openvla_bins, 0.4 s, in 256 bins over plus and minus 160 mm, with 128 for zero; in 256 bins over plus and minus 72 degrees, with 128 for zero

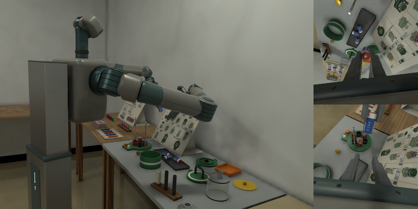R 89 84 1613, -54 63 56, 66 -10 74, 37. L 16 9 1664, 34 90 -26, 52 4 85, 25. Base. Camera 1348, 4 -99 -16

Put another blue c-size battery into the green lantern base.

123 180 117 113 121 106 67 66 156 143 142 134 141 0 128 128 128
